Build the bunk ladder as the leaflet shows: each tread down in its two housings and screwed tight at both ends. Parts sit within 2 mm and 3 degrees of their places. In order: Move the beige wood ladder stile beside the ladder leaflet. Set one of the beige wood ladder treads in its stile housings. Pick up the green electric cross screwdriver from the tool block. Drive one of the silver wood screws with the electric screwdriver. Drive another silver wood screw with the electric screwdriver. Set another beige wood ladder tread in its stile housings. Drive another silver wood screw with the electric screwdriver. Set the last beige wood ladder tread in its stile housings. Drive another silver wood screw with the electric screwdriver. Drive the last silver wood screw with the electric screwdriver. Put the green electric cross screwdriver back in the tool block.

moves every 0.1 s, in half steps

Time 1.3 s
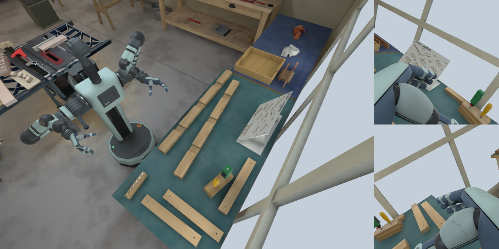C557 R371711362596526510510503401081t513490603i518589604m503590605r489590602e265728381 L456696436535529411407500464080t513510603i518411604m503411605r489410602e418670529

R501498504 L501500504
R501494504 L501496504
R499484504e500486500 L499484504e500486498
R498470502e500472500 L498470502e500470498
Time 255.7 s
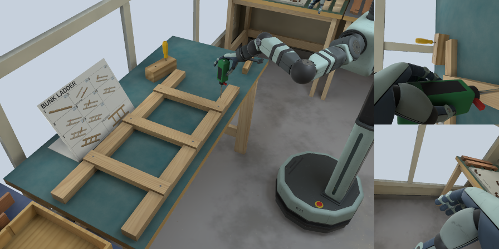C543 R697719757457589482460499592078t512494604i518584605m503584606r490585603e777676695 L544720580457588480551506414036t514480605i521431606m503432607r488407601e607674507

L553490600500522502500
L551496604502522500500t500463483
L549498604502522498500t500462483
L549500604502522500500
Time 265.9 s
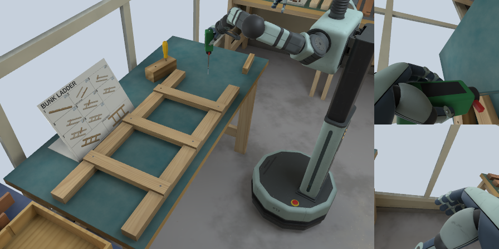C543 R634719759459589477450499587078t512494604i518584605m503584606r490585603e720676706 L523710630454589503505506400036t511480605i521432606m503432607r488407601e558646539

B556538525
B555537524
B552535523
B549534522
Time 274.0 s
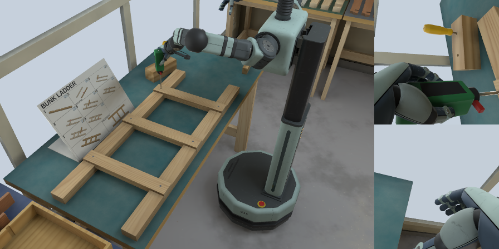C543 R556719751463589472438499579078t512494604i518584605m503584606r490585603e649676711 L464725608453588496518506402036t511480605i521432606m503432607r488406600e507652526

hold
hold
hold
hold
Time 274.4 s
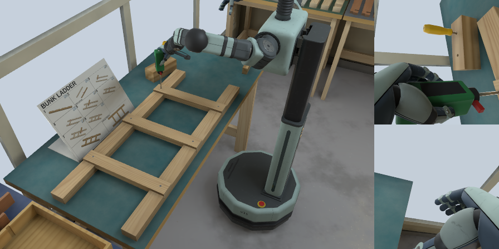C543 R556719751463589472438499579078t512494604i518584605m503584606r490585603e649676711 L464725608453588496518506402036t511480605i521432606m503432607r488406600e507652526

L500514496
hold
hold
hold
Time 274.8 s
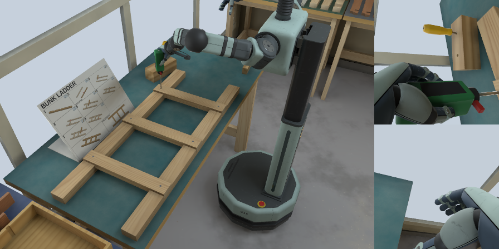C543 R556719751463589472438499579078t512494604i518584605m503584606r490585603e649676711 L464725609453588496518506402036t511480605i521432606m503432607r488406600e507652526

hold
hold
hold
hold
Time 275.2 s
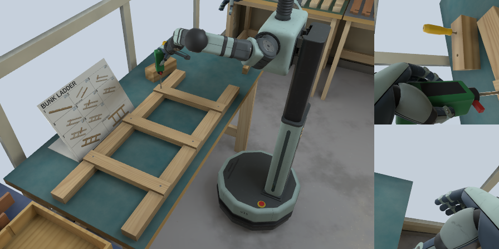C543 R556719751463589472438499579078t512494604i518584605m503584606r490585603e649676711 L464725609453588496518506402036t511480605i521432606m503432607r488406600e507652526

hold
hold
L500514494
hold
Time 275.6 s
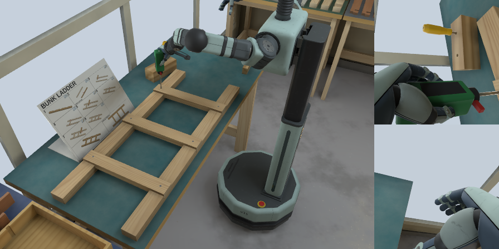C543 R556719751463589472438499579078t512494604i518584605m503584606r490585603e649676711 L464726608453588496518506402036t511480605i521432606m503432607r488406600e507652526

hold
hold
L500514496
hold
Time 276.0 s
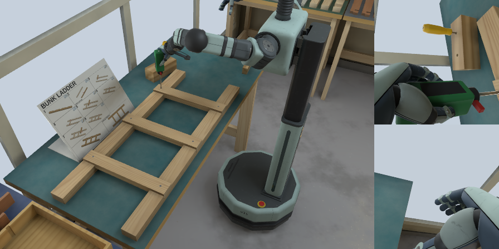C543 R556719751463588472438499579078t512494604i518584605m503584606r490585603e649676711 L464726608453588496518506402036t511480605i521432606m503432607r488406600e507652526

hold
hold
hold
hold
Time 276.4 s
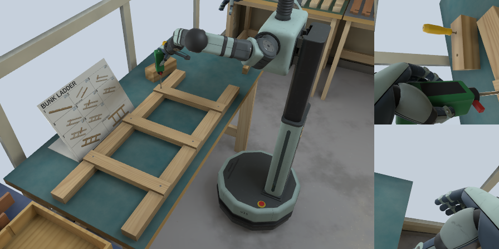C543 R556719751463589472438499579078t512494604i518584605m503584606r490585603e649676711 L464726608453588496518506402036t511480605i521432606m503432607r488406600e507652526

hold
hold
L500514496
hold
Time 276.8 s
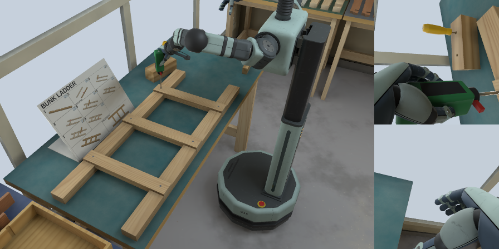C543 R556719751463589472438499579078t512494604i518584605m503584606r490585603e649676711 L464726608453588496518506402036t512480605i521432606m503432607r488406600e507652526

hold
L502514494
hold
hold
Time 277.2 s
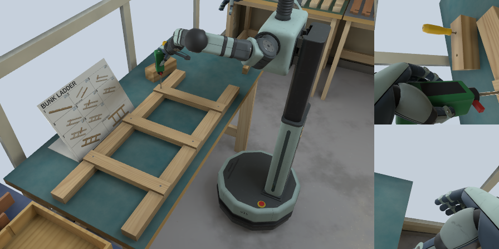C543 R556719751463589472438499579078t512494604i518584605m503584606r490585603e649676711 L464726608453588496518506402036t512480605i521432606m503432607r488406600e507652526

L500514496
hold
L500516496
hold
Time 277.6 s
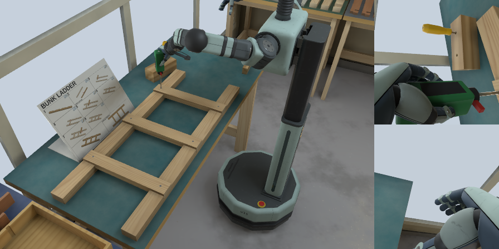C543 R556719751463589472438499579078t512494604i518584605m503584606r490585603e649676711 L464726608453588496519506402036t512480605i521432606m503432607r488406600e507652526

hold
hold
hold
hold
